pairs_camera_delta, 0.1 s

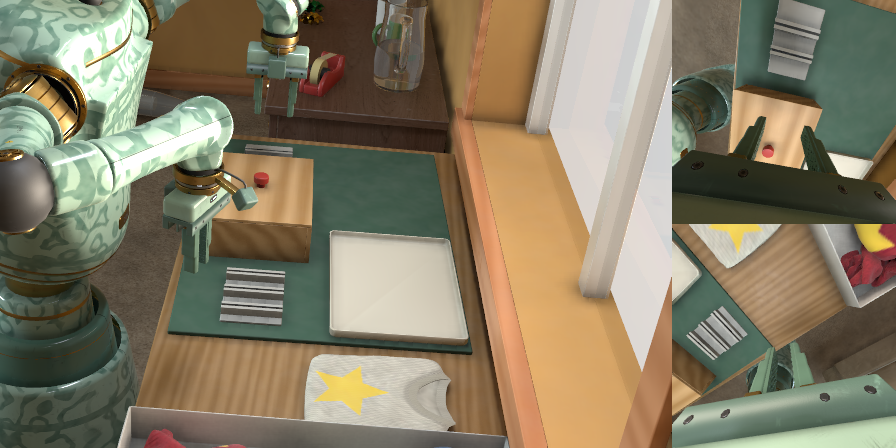R -200 50 1471, -9 86 51, -38 44 -81, 20. L -117 -219 1944, -10 86 50, 99 8 5, 50. Base. Camera 1768, 9 -86 -51

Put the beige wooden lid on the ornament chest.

R: position x=+0 y=+0 z=+0 | L: position x=+0 y=+0 z=+3 rotation rx=+0.4 ry=+0.0 rz=+0.0 | base forward=+0 left=+0 turn_left=+0.0
